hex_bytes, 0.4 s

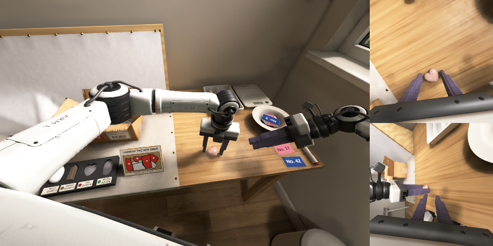R 266 443 294, -76 64 11, 63 77 -9, 26. L 120 514 307, 0 100 0, 98 0 -20, 60. Base. Head 15 48. Camera 532, 0 74 67, 100 0 0

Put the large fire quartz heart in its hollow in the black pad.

800800800800800800CB580080080080080080090B800800800800800
